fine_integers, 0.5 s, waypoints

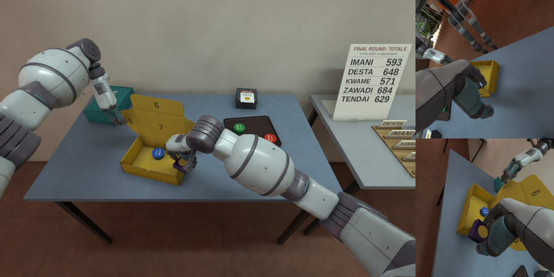R 603 -6 130, 13 -13 -98, 68 73 -1, 53, tips 21 20 153, 29 93 154, 6 94 155. L 848 250 196, 28 -13 -95, 92 31 23, 64, tips 21 -16 153, 30 -101 155, 6 -100 155. Base. Head -10 47. Camera 131 -14 749, 67 -12 -73, -17 -98 0
60292,-591,12993,10898,27657,-1157,5325,2119,1999,15320,2948,9334,15444,560,9395,15466,84828,24990,19576,16750,22812,896,6412,2092,-1594,15345,3031,-10065,15499,615,-10026,15485,0,0,0,-1753,8208

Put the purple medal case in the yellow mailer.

66511,12000,12231,6452,28986,-625,3857,2094,3286,15134,2947,8732,15346,572,8832,15352,84826,24995,19544,16747,22813,885,6431,2097,-1573,15344,3029,-10076,15500,620,-9973,15496,-9,21,3,-1751,8212
